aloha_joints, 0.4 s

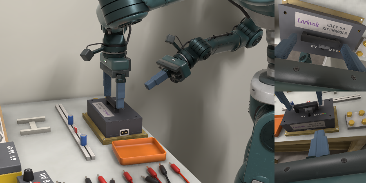R joints 17 36 -68 118 -2 -33 35, 364 26 99, 55 69 -47, 78 -62 1, 0. L joints 71 41 -96 103 -109 75 -70, 420 164 91, 0 -1 -100, 70 -72 0, 98. Torso joints 508. Base. Camera -40 1138 451, 35 -89 -30, -93 -38 3
[1.237, 0.723, -1.678, 1.805, -1.899, 1.312, -1.230, 0.89, 0.304, 0.627, -1.188, 2.052, -0.030, -0.569, 0.608, 0.00, 0.508, 0.000, 0.000, 0.000]

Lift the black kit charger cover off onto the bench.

[1.210, 0.712, -1.690, 1.777, -1.923, 1.283, -1.236, 0.89, 0.303, 0.627, -1.188, 2.051, -0.030, -0.569, 0.608, 0.00, 0.508, 0.000, 0.000, 0.000]
